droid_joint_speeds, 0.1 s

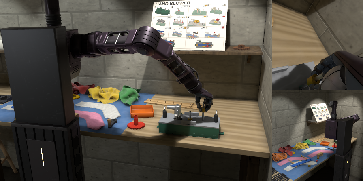R joints 70 122 -113 96 49 -21 70, 159 -646 116, 4 -1 -100, 53 -85 3, 11, tips 12 26 104, 20 51 105, 5 49 105, -8 36 47, -18 36 43. Torso joints 708. Base. Camera -1067 -665 579, 92 25 -29, 25 -97 -4

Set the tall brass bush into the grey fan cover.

[0.49, -0.12, -0.52, -0.19, -0.39, 0.03, 0.23, 1.00, 0.000, 0.000, 0.000, 0.000, 0.000, 0.000, 0.000, 0.000, 0.000, 0.000, 0.000, 0.000, 0.000, 0.000, 0.000, 0.000, 0.000, 0.000, 0.00]
